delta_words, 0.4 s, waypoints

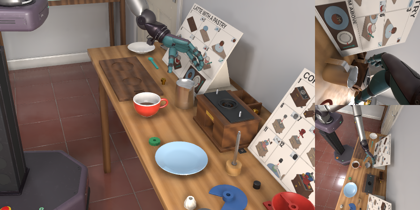R 116 569 1243, 19 64 -74, 97 0 25, 96, tips 15 -11 123, 21 104 124, 4 105 125, -13 106 122, -28 102 104. Base. Camera 1488, 1 50 86, 100 -3 0

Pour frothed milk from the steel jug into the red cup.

R down 54 near 17 tipaway 0t500500501i500502500m500502500r500501500l500502499 B500499500
